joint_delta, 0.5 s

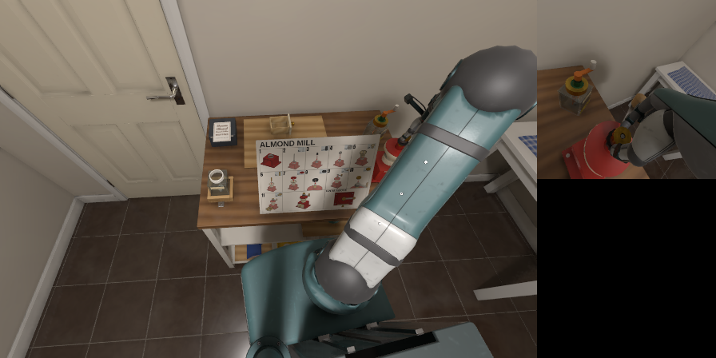R joints 50 34 99 17 25, 464 -442 1073, 14 22 -96, 34 -93 -17, 15, tips 13 26 124, 17 67 125, 6 45 63. Torso joints 766. Base. Head -12 58. Camera 8 159 1702, 51 -10 -85, -20 -98 0

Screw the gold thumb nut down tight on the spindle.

R501494498510500504t501496500i500502500m500499504 B500500500 E501500
